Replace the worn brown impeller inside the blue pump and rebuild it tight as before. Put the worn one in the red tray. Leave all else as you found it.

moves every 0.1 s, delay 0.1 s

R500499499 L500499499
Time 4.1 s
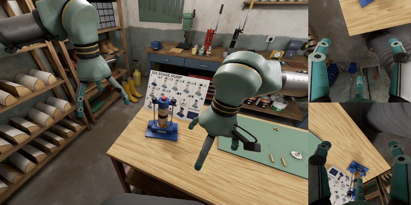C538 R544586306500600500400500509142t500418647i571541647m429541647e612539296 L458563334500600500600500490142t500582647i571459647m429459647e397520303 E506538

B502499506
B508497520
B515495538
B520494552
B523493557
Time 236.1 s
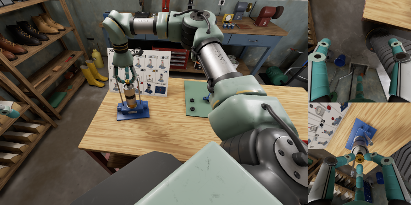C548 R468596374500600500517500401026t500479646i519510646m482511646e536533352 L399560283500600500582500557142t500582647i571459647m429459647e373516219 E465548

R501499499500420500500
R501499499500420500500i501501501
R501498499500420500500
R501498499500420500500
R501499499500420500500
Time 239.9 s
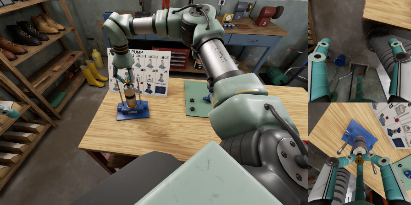C548 R468597374500600500599500512019t500482646i515507646m485510646e535530351 L399560283500600500582500557142t500582647i571459647m429459647e373516219 E465548

R501498498500580500500
R501498498500580500500
R501498498500580500500i478493488
R500498498500581500500
R500498499500581500500
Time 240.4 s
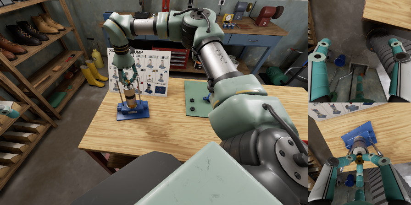C548 R469597374500600500558500418019t500482646i515507646m485509646e536532351 L399560282500600500582500557142t500582647i571459647m429459647e373516219 E465548

R500498499500580500500
R500498499500580500500
R500498499500580500500
R500498499500580500500m519485487
R500498499500580500500
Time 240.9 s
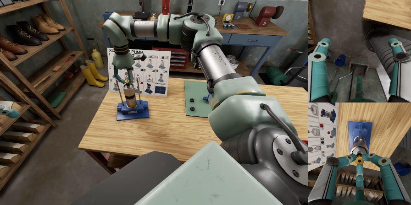C548 R468597374500600500455500411019t500482646i515508646m485509647e536535352 L399560283500600500582500557142t500582647i571459647m429459647e373516219 E465548

R500498499500580500500
R500498499500581500500
R501498499500581500500
R501498500500577500500
R501498500500556500500
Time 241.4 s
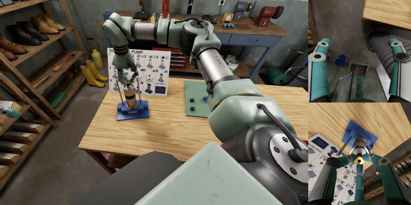C548 R468597374500600500400500498019t500482646i515508646m485509647e536539353 L399560283500600500582500557142t500582647i571459647m429459647e373516219 E465548

R501498500500533500500
Ri478494488m519484487
hold
hold
hold
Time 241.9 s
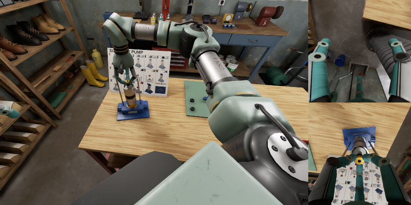C548 R468597374500600500411500546019t500482646i514508646m485509647e536541353 L399560283500600500582500557142t500582647i571459647m429459647e373516219 E465548

R501496499t500512495i484494492m515489491
R501494499500496500500t500504498i494498497m505496497
R501493499500476500500t500499500i501500500m500501500
R501492500500453500500t500498500i502501500m499501500
R501493499500435500500t500497500i503501500m498502500
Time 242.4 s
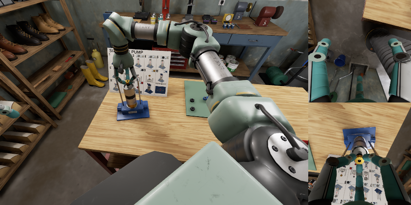C548 R468597374500600500409500541021t500481647i515509647m483509647e536541353 L399560283500600500582500557142t500582647i571459647m429459647e373516219 E465548

R501497498500426500500
R501499498500423500500i503501500m497502500
R501499499500422500500i502501500
R501499499500421500500m499501500
R501499499500421500500
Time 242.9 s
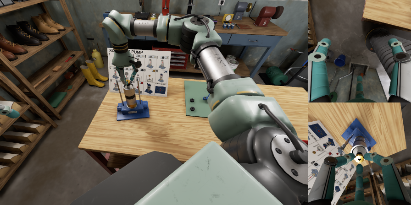C548 R468596374500600500413500450028t500478647i519511647m481511647e536536352 L399560283500600500582500557142t500582647i571459647m429459647e373516219 E465548

R501499499500421501500
R501498499500421501500
R501498499500421500500
R501498499500421500500
R501499499500422500500
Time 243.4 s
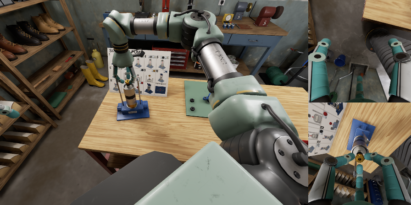C548 R468596374500600500502500400029t500478647i519511647m480512647e536533352 L399560283500600500582500557142t500582647i571459647m429459647e373516219 E465548

R501499499500422500500
R501499499500421500500
R501498499500421500500
R501499498500421500500
R501499498500421500500
